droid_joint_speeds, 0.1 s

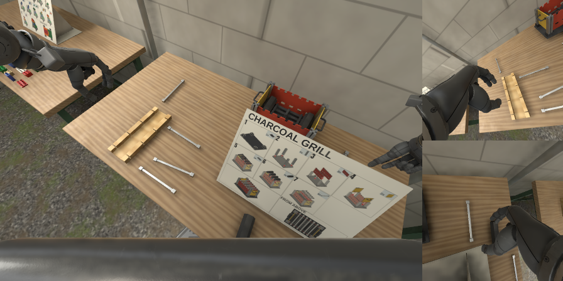R joints 96 95 -115 105 73 -70 92, 304 -520 929, -9 43 -90, 21 -87 -44, 67, tips 15 6 125, 24 88 126, 6 88 126, -10 40 66, -22 39 60. L joints 113 75 -109 117 84 -55 21, 439 299 1104, 0 0 -100, -92 40 0, 40, tips 15 -20 124, 24 -74 125, 6 -75 126, -10 -40 66, -21 -39 60. Torso joints 379. Base. Head 0 58. Camera 59 -1 1456, 53 0 -85, 0 -100 0

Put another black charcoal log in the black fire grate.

[-0.11, 0.10, -0.04, -0.05, -0.01, 0.04, 0.56, 0.30, 0.000, 0.000, 0.000, 0.000, 0.000, 0.000, 0.000, 0.000, 0.000, 0.000, 0.000, 0.000, 0.000, 0.000, 0.000, 0.00, 0.00, 0.00, 0.00, 0.00, 0.00, 0.00, 0.58, 0.000, 0.000, 0.000, 0.000, 0.000, 0.000, 0.000, 0.000, 0.000, 0.000, 0.000, 0.000, 0.000, 0.000, 0.000, 0.000, 0.000, 0.000, 0.00, 0.00, 0.00]
